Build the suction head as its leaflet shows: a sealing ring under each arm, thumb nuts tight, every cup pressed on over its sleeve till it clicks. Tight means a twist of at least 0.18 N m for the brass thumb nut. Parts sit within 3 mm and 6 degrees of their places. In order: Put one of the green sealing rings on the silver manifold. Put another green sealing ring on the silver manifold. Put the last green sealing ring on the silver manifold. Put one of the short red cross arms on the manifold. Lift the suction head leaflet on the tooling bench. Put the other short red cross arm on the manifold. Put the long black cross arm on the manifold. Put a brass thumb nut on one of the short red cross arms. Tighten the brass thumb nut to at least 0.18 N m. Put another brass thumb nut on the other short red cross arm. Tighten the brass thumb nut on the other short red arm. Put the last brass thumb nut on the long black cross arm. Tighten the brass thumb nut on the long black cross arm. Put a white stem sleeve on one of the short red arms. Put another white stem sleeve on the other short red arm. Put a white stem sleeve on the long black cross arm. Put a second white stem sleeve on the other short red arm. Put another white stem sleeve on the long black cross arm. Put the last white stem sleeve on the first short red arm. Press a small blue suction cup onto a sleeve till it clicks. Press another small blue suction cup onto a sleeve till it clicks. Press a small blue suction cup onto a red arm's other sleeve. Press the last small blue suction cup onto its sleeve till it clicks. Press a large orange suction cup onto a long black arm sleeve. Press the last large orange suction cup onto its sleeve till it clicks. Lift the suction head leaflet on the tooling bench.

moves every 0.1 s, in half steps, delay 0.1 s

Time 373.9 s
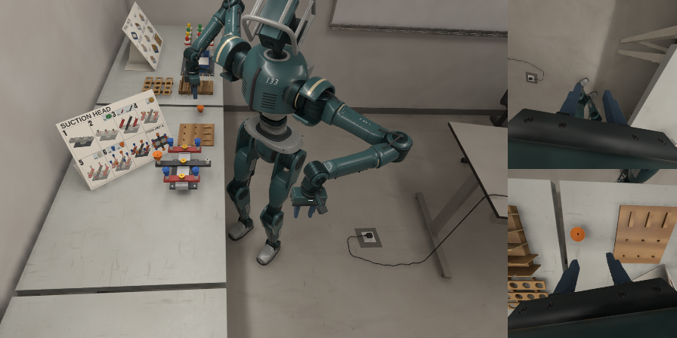C546 R442748620501600499532499405050e486645655 L559734425499600500400499492041e629672454

R523572540e432488489
R513560524e435506494
R506542511e453514498
R503526503e472512500
R500512500e486508500
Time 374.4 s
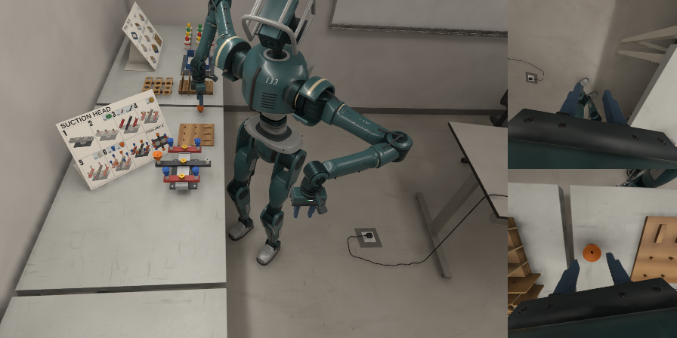C546 R447764628501600499533499406050e472642653 L559734425499600500400499492041e629672454

Re496502499
hold
hold
R500512500
R500524500501500501500
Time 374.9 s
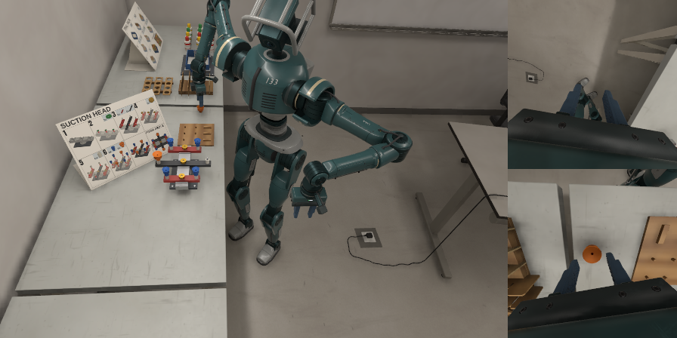C546 R447765628501600499533499405050e470643653 L559734425499600500400499492041e629673454

R500534500
R500536500501500501500
R500532500
R500524500
R500516500
